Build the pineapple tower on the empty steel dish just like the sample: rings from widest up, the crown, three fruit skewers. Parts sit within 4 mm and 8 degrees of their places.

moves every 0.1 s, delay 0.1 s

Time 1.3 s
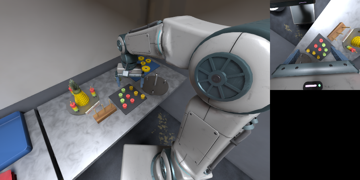C548 R492606351500600500400500503110e533520277

hold
B500500496
B500500487
B500500472
R501500500 B500500456
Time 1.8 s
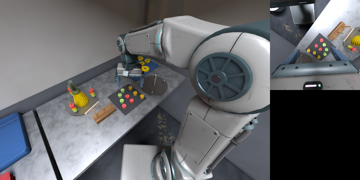C548 R492606351500600500400500503110e533520277

B500500443
R502500501 B500500434
B500500427
B500500422
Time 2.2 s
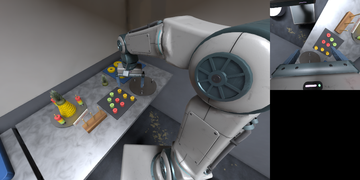C548 R492606351500600500400500503110e532520277

B500500419
B500500420
B500500423
B500500429
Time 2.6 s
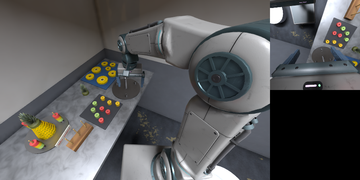C548 R492606351500600500400500503110e532520277

B500500437
B500500448
B500500461
R499500499 B500500475
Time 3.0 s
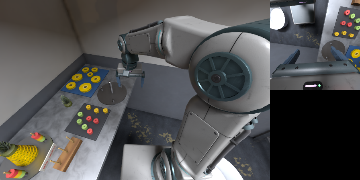C548 R492606351500600500400500503110e532520277

hold
R498500499
hold
R500500500
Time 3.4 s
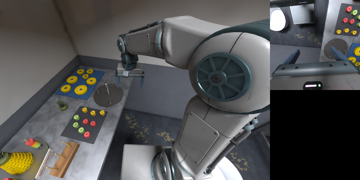C548 R492606351500600500400500503110e533520277

hold
hold
hold
B503500499
B511500496
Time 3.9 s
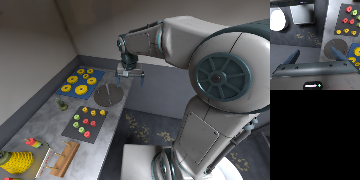C548 R492606351500600500400500503110e533520277

B523500492
B535500488
B547499485
B556499482
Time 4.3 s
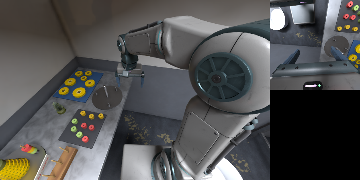C548 R492606351500600500400500503110e533520278

B563499480
B567499479
B570498477
B570498478
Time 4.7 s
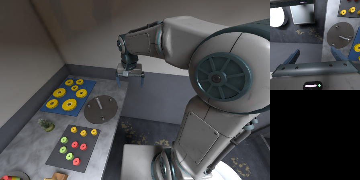C548 R492606351500600500400500503110e533520278

B567499480
B562499483
B554499483
B545499485
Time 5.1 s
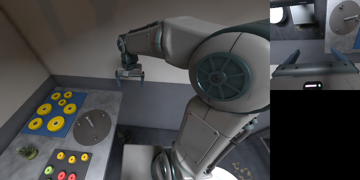C548 R492606351500600500400500503110e533520277

B534499490
B522500495
B510500499
hold
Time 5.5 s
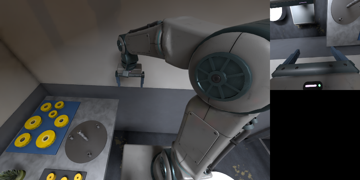C548 R492606351500600500400500503110e533520277

hold
hold
hold
B500500500
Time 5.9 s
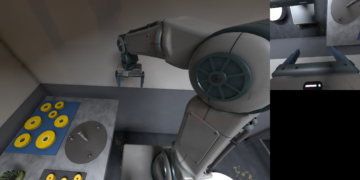C548 R492606351500600500400500503110e533520277

B500500504
B501500510
B502500518
B503500527
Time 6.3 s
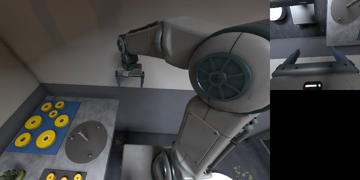C548 R492606351500600500400500503110e533520277

R499500500 B504500534
B504500541
B505500547
B506500554
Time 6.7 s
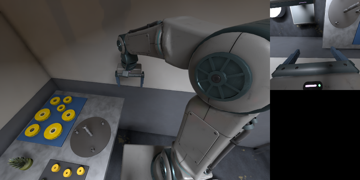C548 R491606351500600500400500503110e533520277

B506500560
R500500500 B507500566
B507501571
B508501576
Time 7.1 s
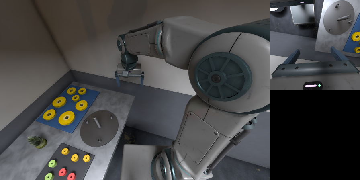C548 R491606351500600500400500503110e533520278

B508501580
R499500499 B509501583
B509501586
B509501589
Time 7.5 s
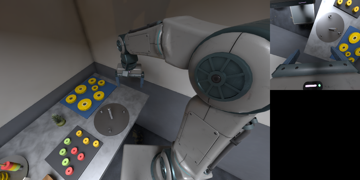C548 R491606351500600500400500503110e533520277

B509501591
B510501592
B510501591
B510501591
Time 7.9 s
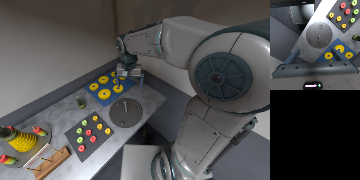C548 R491606351500600500400500503110e533520278

B509501590
B509501589
B509501586
B509501582
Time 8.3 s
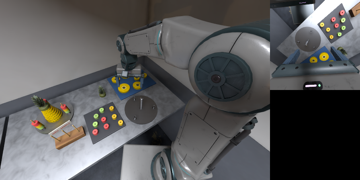C548 R491606351500600500400500503110e532520278

B508501578
B507501574
B507501570
B507501565
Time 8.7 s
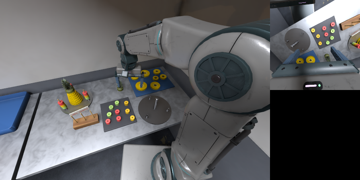C548 R491606351500600500400500503110e533520277

R501500501 B506501559
B505501552
B505501545
B504501538
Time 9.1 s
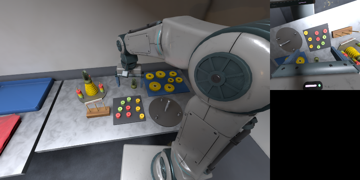C548 R491606351500600500400500503110e533520278

B503501531
B502501524
B502500518
R502500500 B501500510
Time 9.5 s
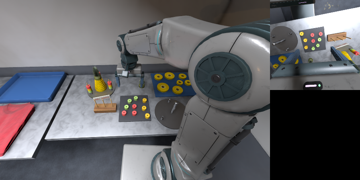C548 R491606351500600500400500503110e533520278

hold
R501500500
hold
hold
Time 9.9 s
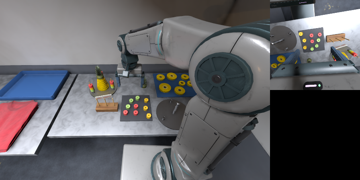C548 R492606351500600500400500503110e533520277

R504498503499499500500
R510498507498497500500
R521506516495495500500
R530516524493492500500
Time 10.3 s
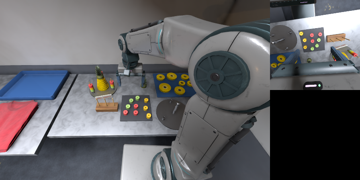C548 R493606352500600499400500501110e533521279

R537525530491490499500
R539528532491489499500
R539529532491489499500
R539528531491489498500
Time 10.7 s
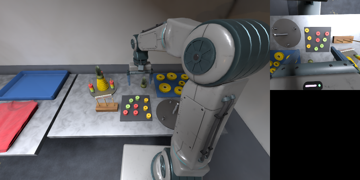C548 R507614363501599487401500488110e535524293

R540529532491489498500
R540529532491489497500
R540529532491489497500
R540528532491489497500
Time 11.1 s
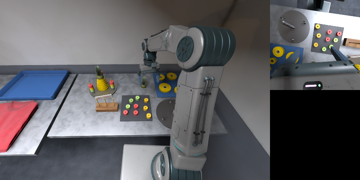C548 R523626376507597475404500473110e540534313

R540528532491489497500
R540529533492489496500
R541529532492489495500
R541529532492489495500
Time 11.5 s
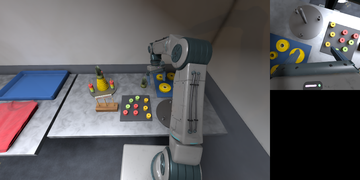C548 R539638390515592465409499458110e544548330

R540529532492489495500
R539529532493489495500
R534530529494490495500
R528530524495491496500
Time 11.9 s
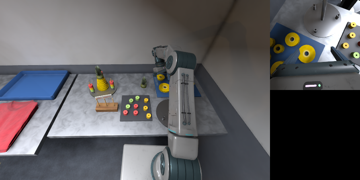C548 R556650403527586457416499445110e546568345

R517526515497494497500
R508520507
R502513501
R500509500
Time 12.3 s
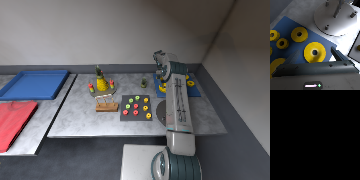C548 R564661409534583455421499438110e546583352

R499506500
R499505500
hold
hold
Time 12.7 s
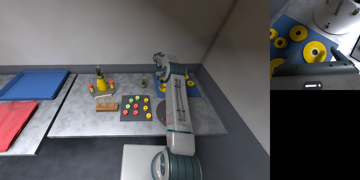C548 R564664409534583456421500438110e546585352

hold
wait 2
R501505501
R502510501
R502515501
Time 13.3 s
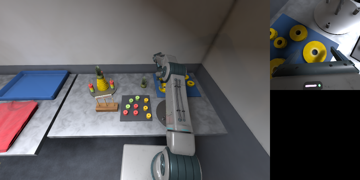C548 R564664410534583456421500438110e546585353

R502517501
R501517501
R500515501
R500509500
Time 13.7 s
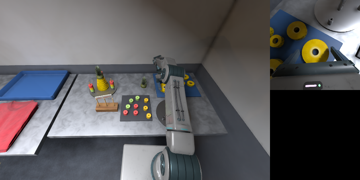C548 R564671410534583456421500438110e546589354

R500505499
R500501500
hold
R500500500500500500482
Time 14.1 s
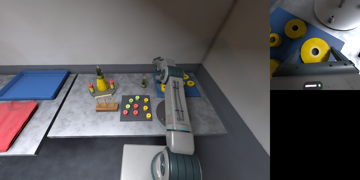C548 R564674410534583456421500438110e546591354

hold
hold
hold
hold
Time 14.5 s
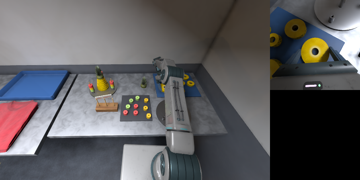C548 R564674410534583456421500438098e546591354

hold
R500492500500500500490
R500484497
R501472487
R502464475
R503459465e509442474
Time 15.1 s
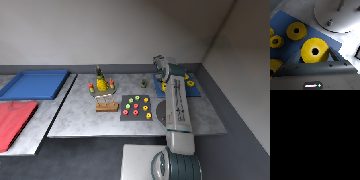C548 R564668408534583456421500438097e547585352

R503460460e509443470
R503462457e507446467
R503462455
R503465453
